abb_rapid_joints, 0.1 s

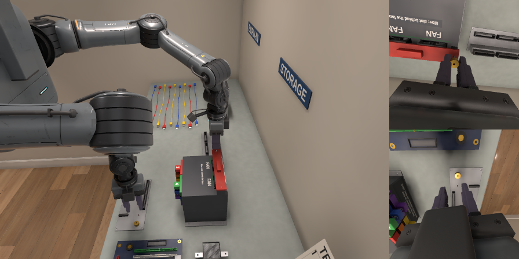R joints 89 -1 -131 112 -51 -14 -83, 278 -19 121, -1 0 -100, -98 -17 1, 30. L joints 89 24 -110 72 -70 5 136, 570 182 211, 0 -1 -100, 6 100 -1, 17. Torso joints 686. Base. Camera 499 -557 806, -1 82 -58, 100 -2 -4
T_ROB_R: MoveAbsJ [89.4,-0.5,-131.0,111.9,-51.3,-14.4,-82.6], vmax, fine, tool0;
T_ROB_R: g_MoveTo 30.4;
T_ROB_L: MoveAbsJ [88.7,23.6,-109.9,71.9,-70.0,5.3,135.9], vmax, fine, tool0;
T_ROB_L: g_MoveTo 16.7;
Set_torso [686.1];
Set_base [0.0,0.0,0.0];

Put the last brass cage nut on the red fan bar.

T_ROB_R: MoveAbsJ [79.3,0.6,-129.6,105.3,-53.6,-20.3,-80.6], vmax, fine, tool0;
T_ROB_L: MoveAbsJ [88.2,23.3,-110.1,71.0,-69.5,5.4,135.5], vmax, fine, tool0;
T_ROB_L: g_MoveTo 0.2;
Set_base [0.1,0.0,0.0];
